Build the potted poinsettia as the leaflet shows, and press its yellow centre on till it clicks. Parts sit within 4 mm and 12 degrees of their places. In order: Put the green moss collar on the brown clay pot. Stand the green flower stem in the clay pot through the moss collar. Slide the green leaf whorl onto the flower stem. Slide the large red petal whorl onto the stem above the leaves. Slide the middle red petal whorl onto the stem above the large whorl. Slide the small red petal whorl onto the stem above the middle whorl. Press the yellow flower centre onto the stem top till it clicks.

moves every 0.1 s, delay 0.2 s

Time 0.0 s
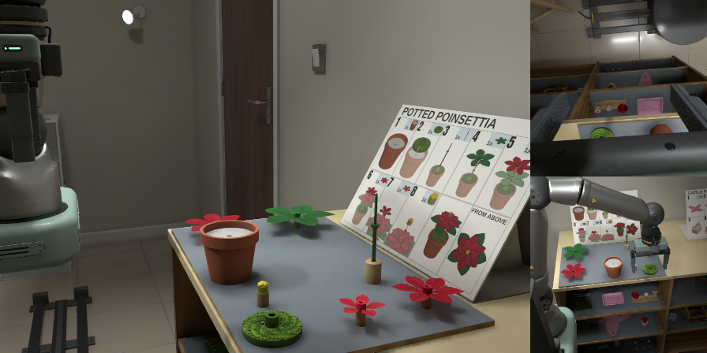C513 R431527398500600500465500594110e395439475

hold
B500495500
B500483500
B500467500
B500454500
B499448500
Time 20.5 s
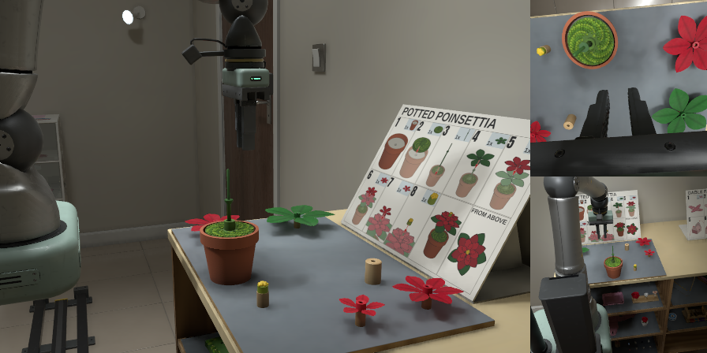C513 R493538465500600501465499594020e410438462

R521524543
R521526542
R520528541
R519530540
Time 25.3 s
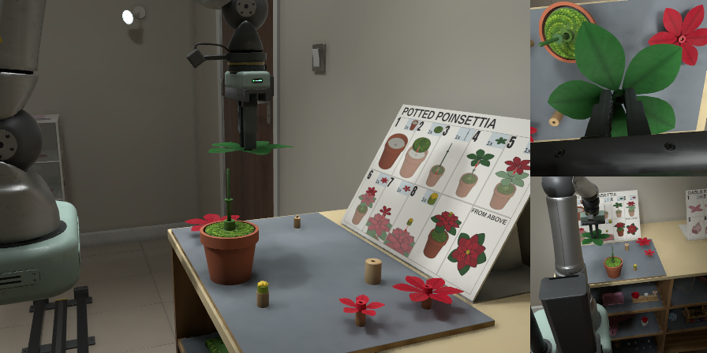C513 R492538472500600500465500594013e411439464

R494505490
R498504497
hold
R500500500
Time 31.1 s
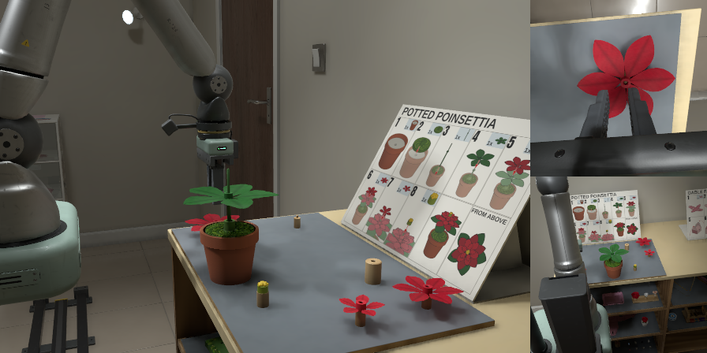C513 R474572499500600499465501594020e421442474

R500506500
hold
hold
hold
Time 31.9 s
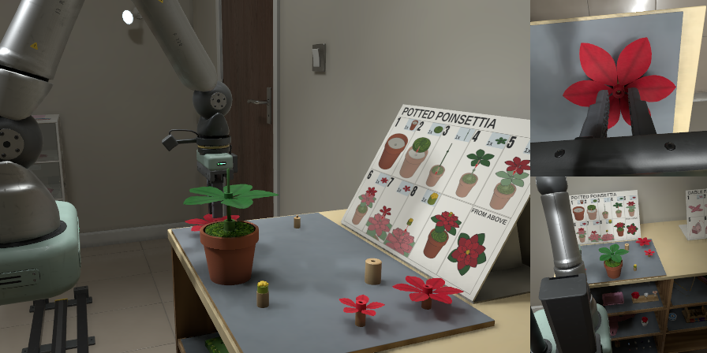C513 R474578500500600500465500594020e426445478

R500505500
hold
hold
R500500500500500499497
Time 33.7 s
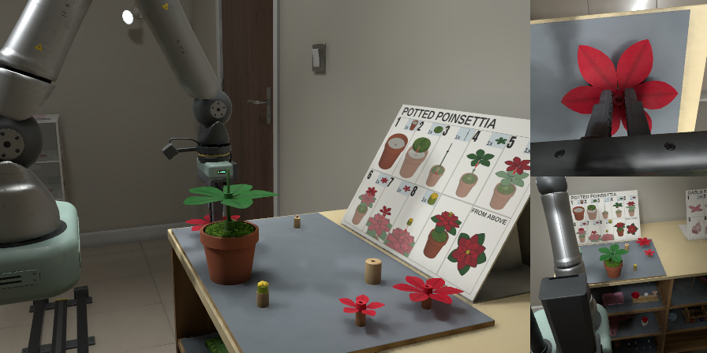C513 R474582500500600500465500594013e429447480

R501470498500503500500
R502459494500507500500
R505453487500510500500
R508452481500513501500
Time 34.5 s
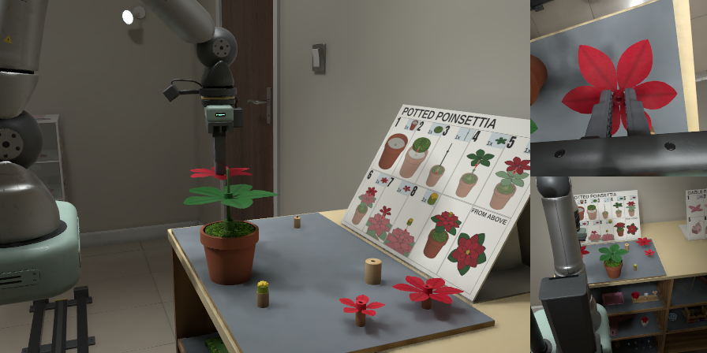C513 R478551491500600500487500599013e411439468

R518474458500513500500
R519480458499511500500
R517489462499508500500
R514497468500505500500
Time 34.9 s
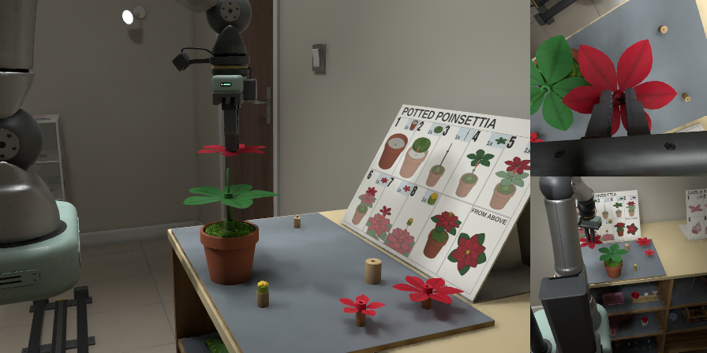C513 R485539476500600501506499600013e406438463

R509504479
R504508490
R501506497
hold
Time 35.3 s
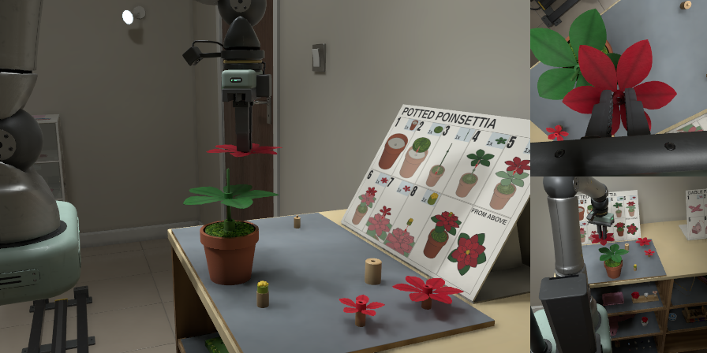C513 R491537462500600501515499599013e410438462

R500500500
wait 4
R501500501
hold
hold
hold
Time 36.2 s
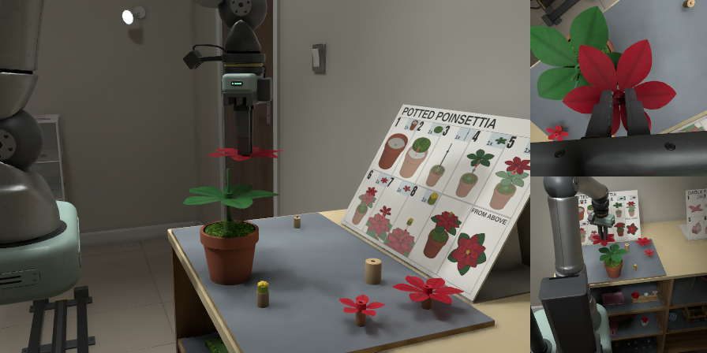C513 R491539461500600500514500599013e411439462

R496500494
R492500487
R488500479
R487500475
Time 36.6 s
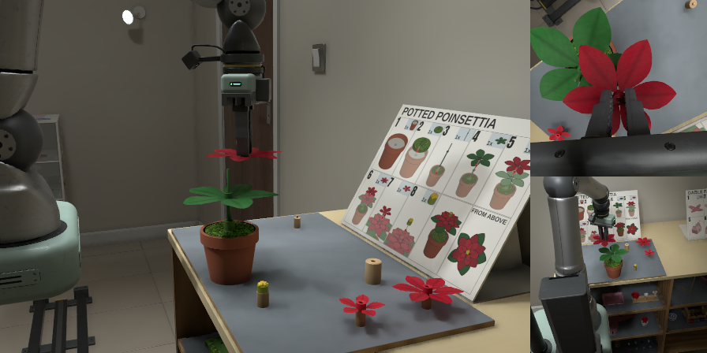C513 R491539460500600500514500599012e410438462

R488502478
R492502486499500500500
R496503493
R499504498
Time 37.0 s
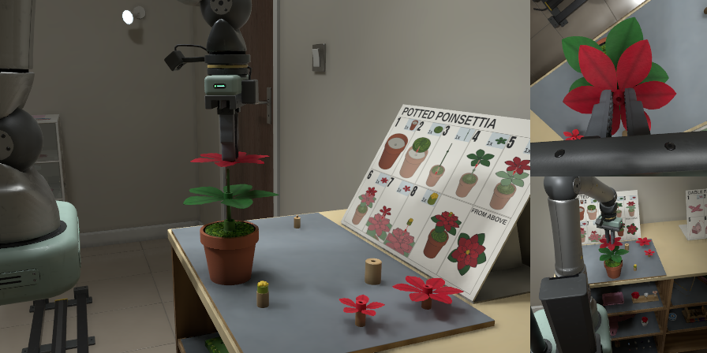C513 R486539451500600501514499599012e406438459

R500504500
R500504500
R500505500
R500505500
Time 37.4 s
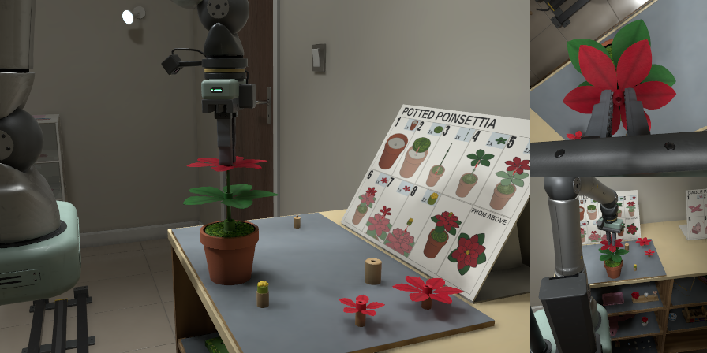C513 R485541449500600500514500599012e406438459

R500503500
hold
hold
R500505500
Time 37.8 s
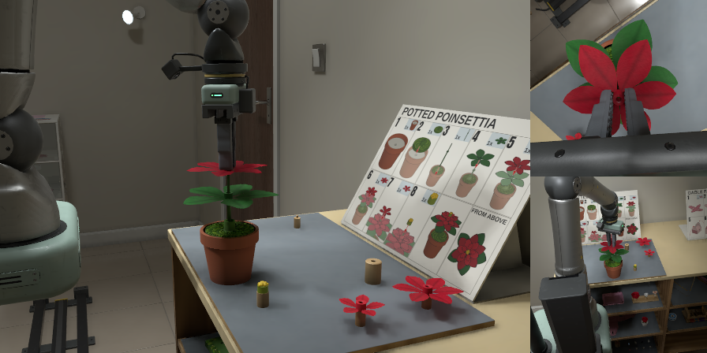C513 R485542449500600500514500599012e407438459

R500511500
R500516500
R499517500
R500514500
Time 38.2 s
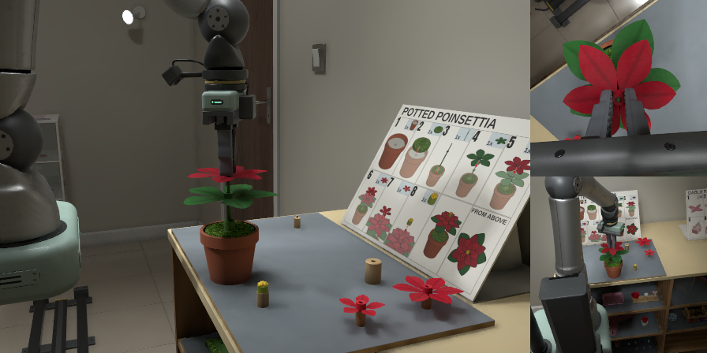C513 R485546449500600500514500599012e409438460

R500509500500500500510
R500504500500500500507
hold
hold
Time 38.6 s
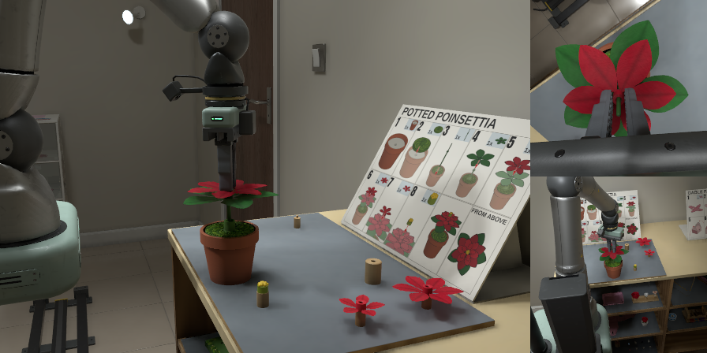C513 R485551449500600500514500599013e412439460

hold
hold
hold
hold
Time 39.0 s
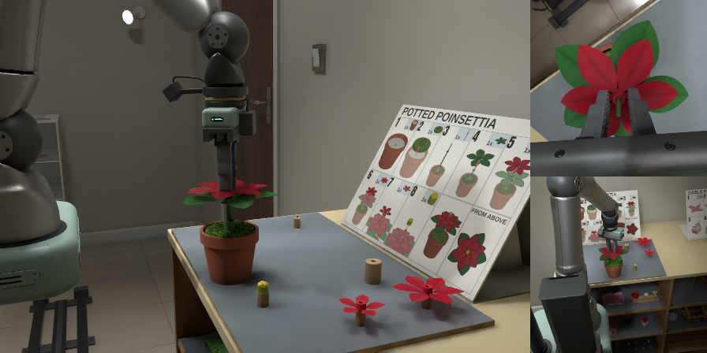C513 R485551449500600500514500599019e412439460

hold
R500493500
R500485500
R501477499
R505473498
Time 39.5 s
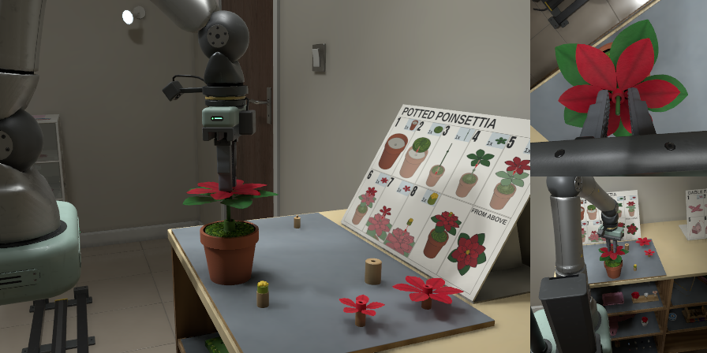C513 R485550449500600500514500599019e411439460

R517480494
R530491489
R540503485
R545510482
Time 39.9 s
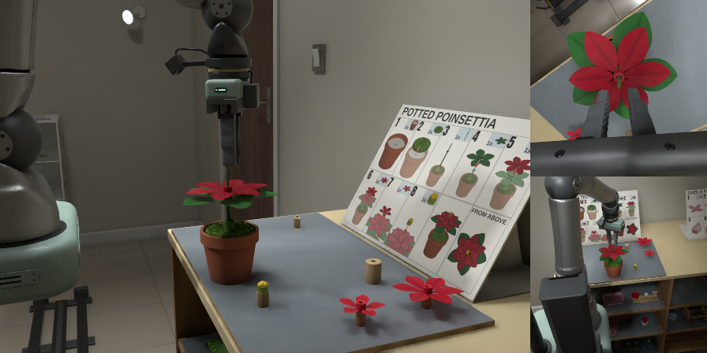C513 R488540448501600500514500599019e409438460

R547516481
R547519482e551522503
R545521482
R545523483
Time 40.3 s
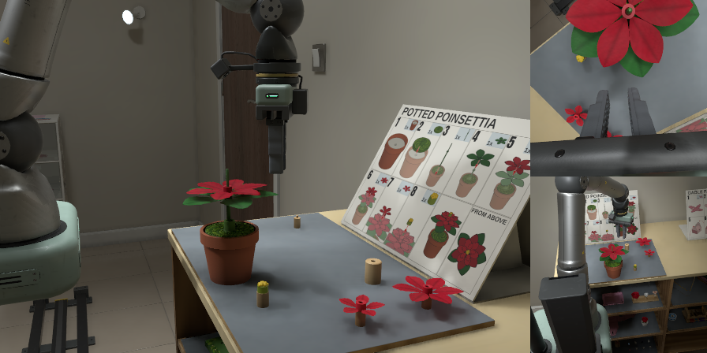C513 R504542442500600500514500599019e429444461

R545524482
R544525483
R543526483
R543527483
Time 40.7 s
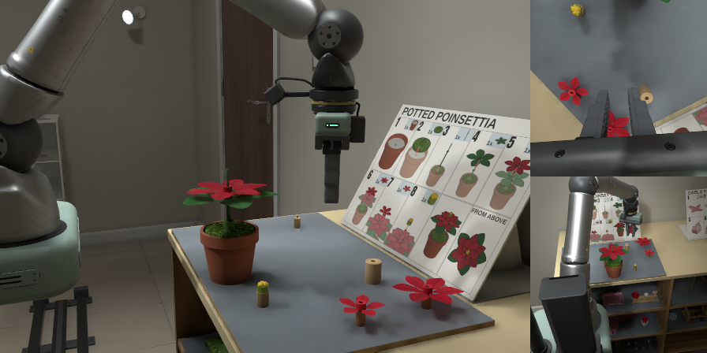C513 R527553433500600500514500599019e450456460

R542529484
R540529485
R533527487
R526524491
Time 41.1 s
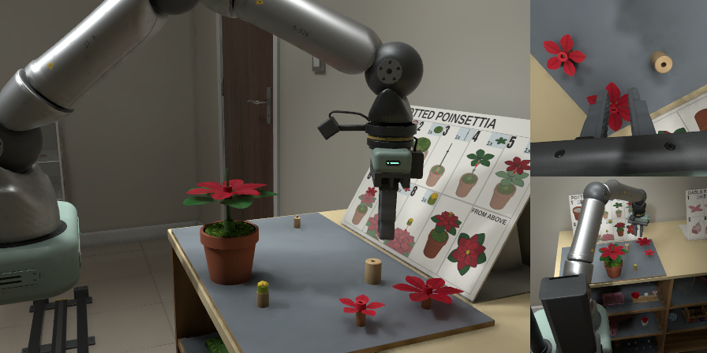C513 R546565426500600500514500599019e467473455

R516518494
R508512497
R502505499
R501501500
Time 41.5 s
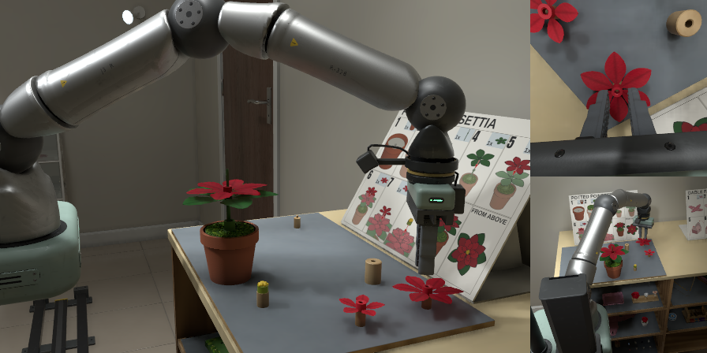C513 R557574422500600500514500599019e476488450

hold
hold
R500506499
R500511499
R500513500
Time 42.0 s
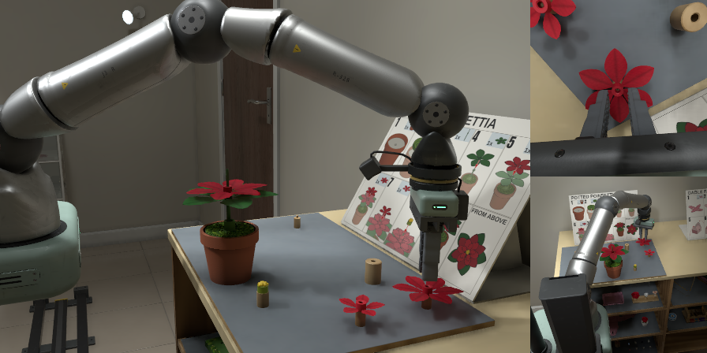C513 R558577421500600500514500599019e477489450

R500510500
R500505500
R501501500
R501500500500500500497
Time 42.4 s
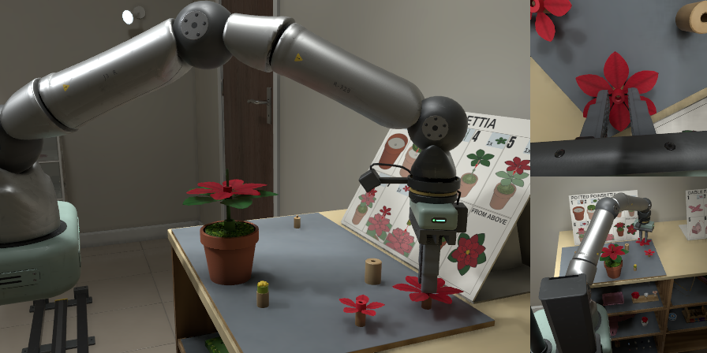C513 R558581421500600500514500599019e478491450

hold
R500500500500500500497
hold
R500500500500500500497
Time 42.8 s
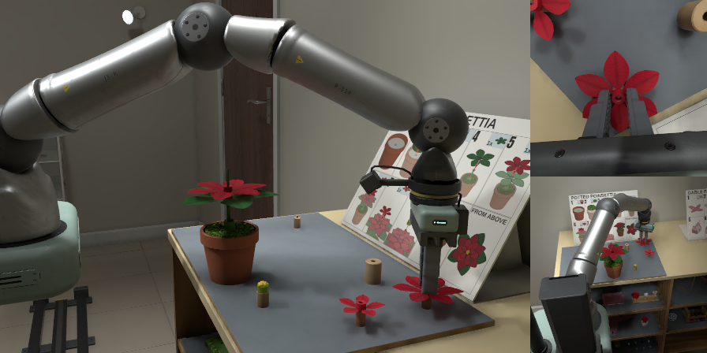C513 R558582421500600500514500599016e478492449

hold
hold
R500500500500500500496
R500500500500500500509
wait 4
R500494500
R499485500
R497471501
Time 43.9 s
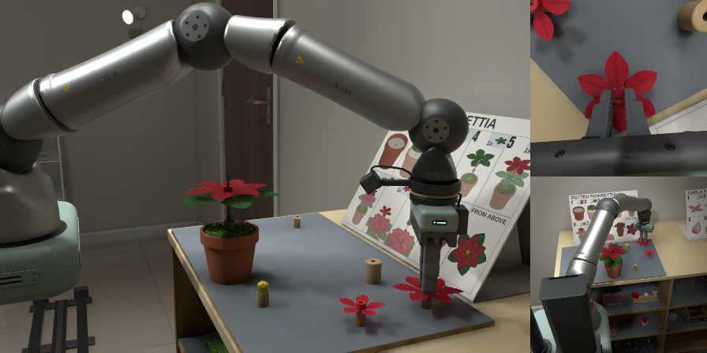C513 R558582421500600500514500599012e478492449

R493462503
R484458506
R474460509
R466465511500499500500
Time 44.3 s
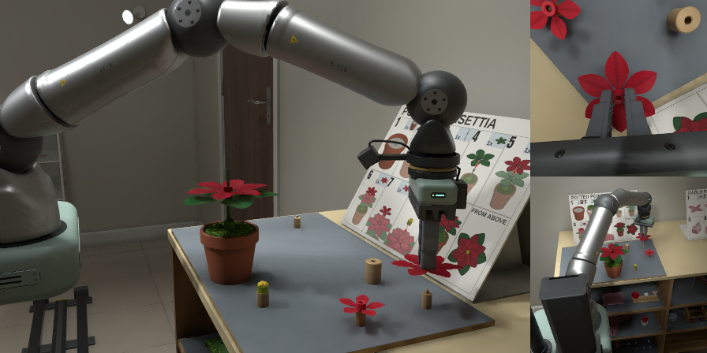C513 R557570422500600500514500599012e475485450

R461470513
R458474515
R457476516500499501500
R456479515
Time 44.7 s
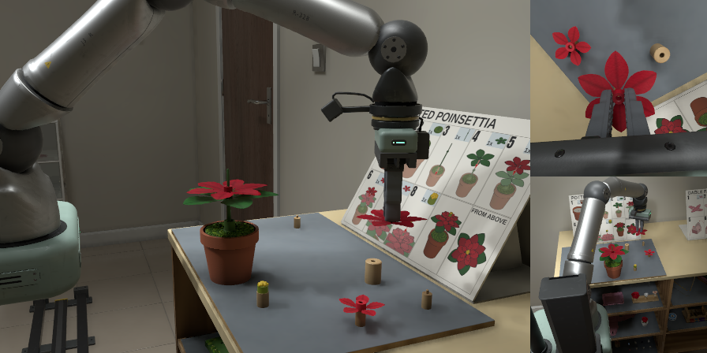C513 R543555426501600500514500599012e461467455

R455481515
R454483516
R454485516501499501500
R455487516
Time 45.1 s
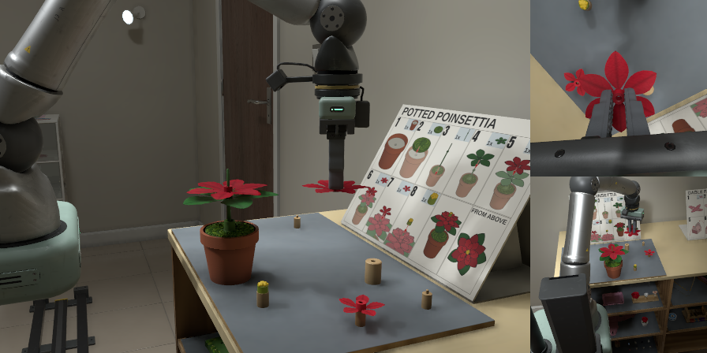C513 R523545433501600500513500599012e443452459

R456489515
R461492513
R468495511
R479499508
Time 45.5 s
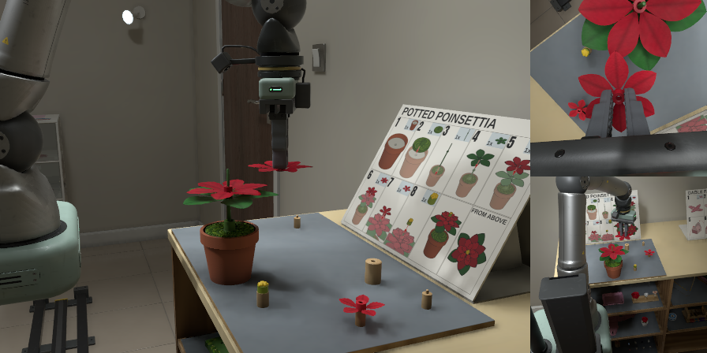C513 R503539440501600500512500599012e424442460

R488501504
R495502502
hold
hold
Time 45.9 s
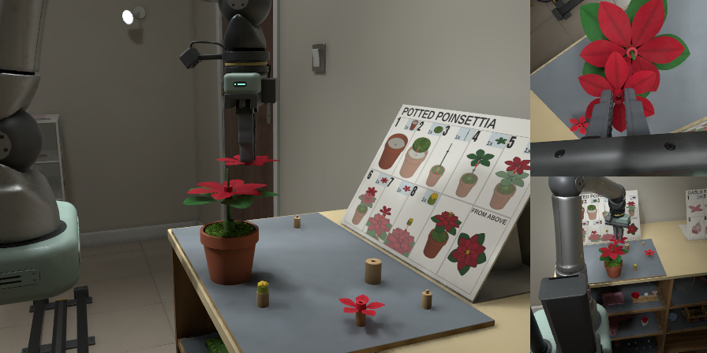C513 R493538443500600500512500599012e414439460

hold
R497500502
R492500506
R487500510
R485500513
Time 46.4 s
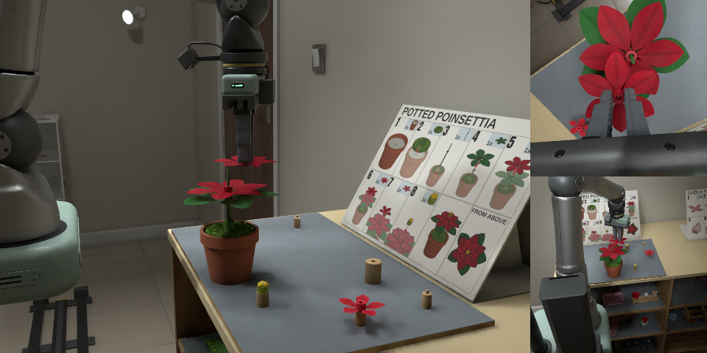C513 R492539443500600500512500599012e413439460

R487501511
R491502507
R496503503
R499504501
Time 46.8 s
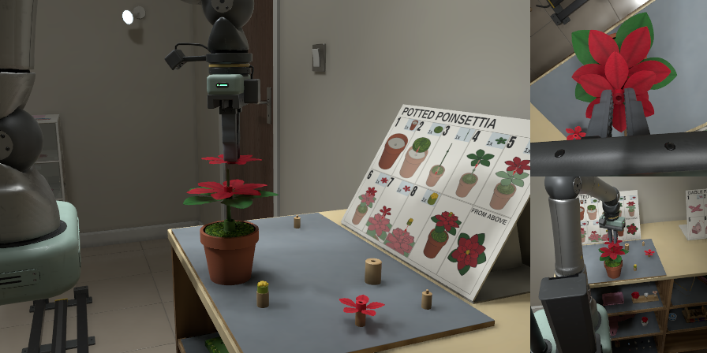C513 R486539448500600500512500599012e407438459

R500504500
R500504500
R500505500
R500505500
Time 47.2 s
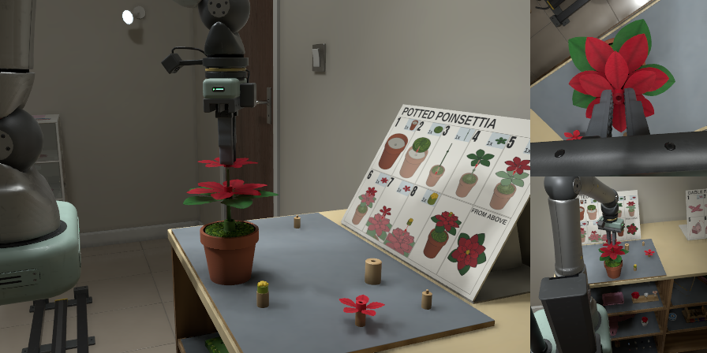C513 R485540449500600500512500599012e406438459

R500503500
hold
hold
R500504500
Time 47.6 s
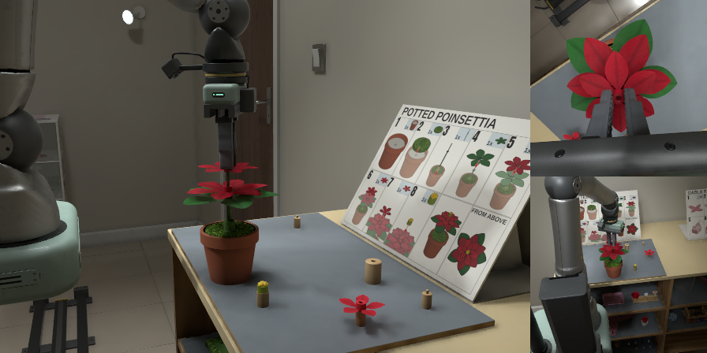C513 R485542449500600500512500599012e407438459

R500508500
R500511500
R500511500
R500509500
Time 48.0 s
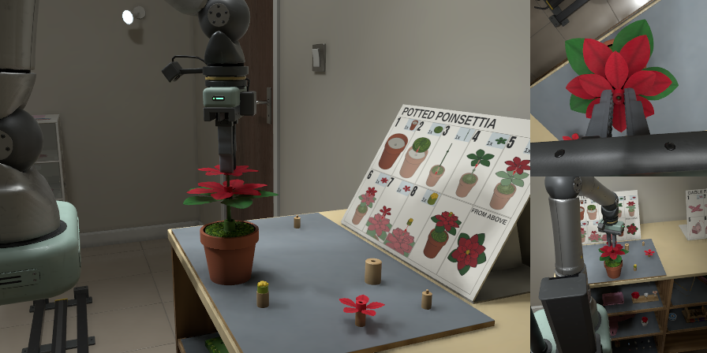C513 R485544449500600500512500599012e408438460

R500506499499500500510
R500503499499500500508
R500501500
hold
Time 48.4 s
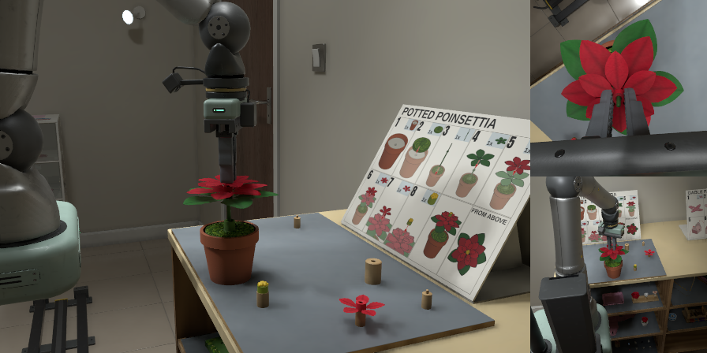C513 R485548449500600500512500599012e411438460

hold
hold
R500493500
R500485500
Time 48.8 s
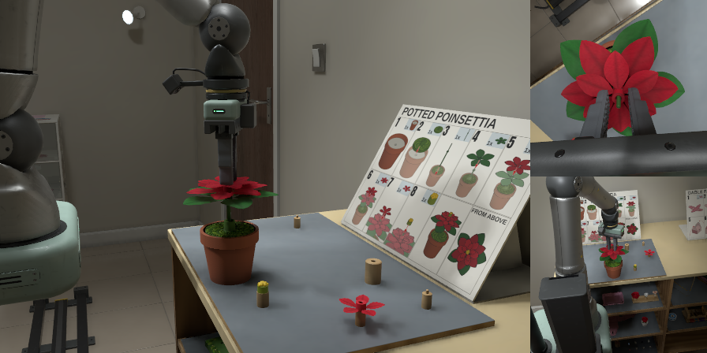C513 R485548449500600500512500599020e411439460

R502477498
R507473494
R516480486
R525492478
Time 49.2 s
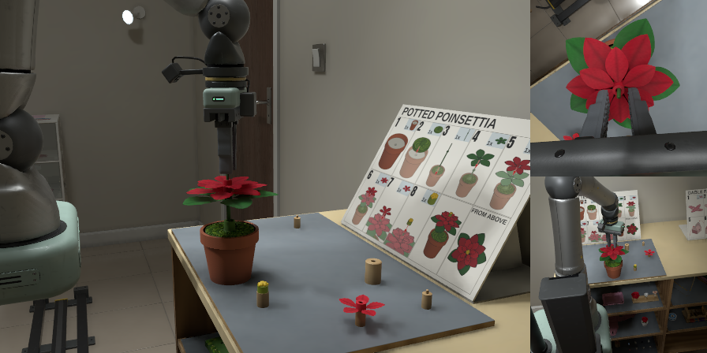C513 R485544449500600500512500599020e408438459

R532507472
R535517470
R535523470
R534526471
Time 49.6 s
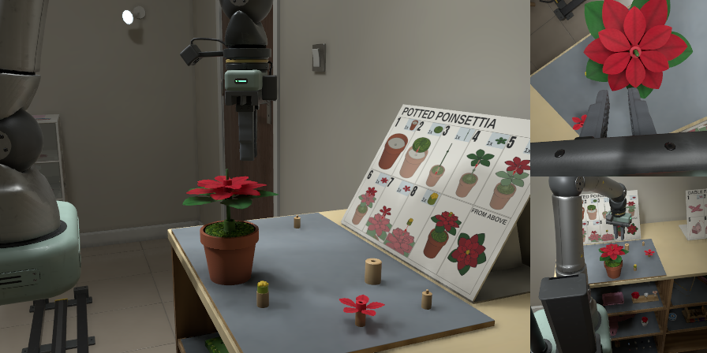C513 R495538440500600500512500599020e416440460

R532528471
R532530472e543523493
R531531473e541526491
R530533474e538528487
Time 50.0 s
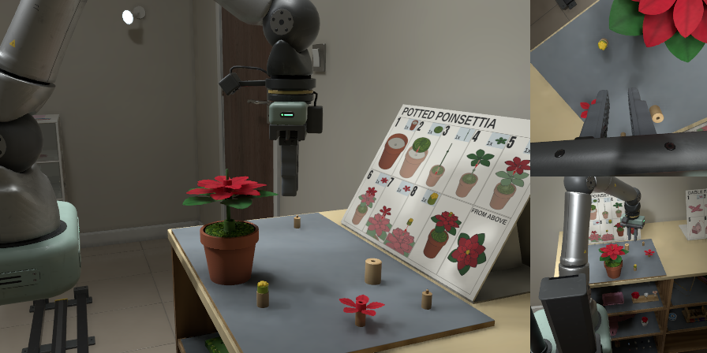C513 R510549427499600500512500599020e437448458

R528534475e535529485
R527534477e532529485
R522531481e526527487
R516526486e520522489
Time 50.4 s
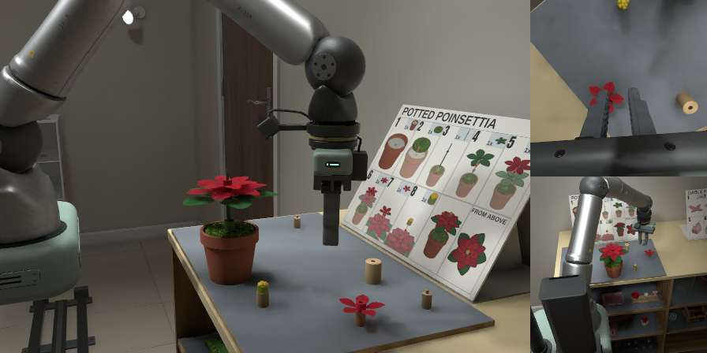C513 R524563416499600500512500599020e454460453

R510519493e512515493
R505512496e507508496
R501506499e503503499
R500501500
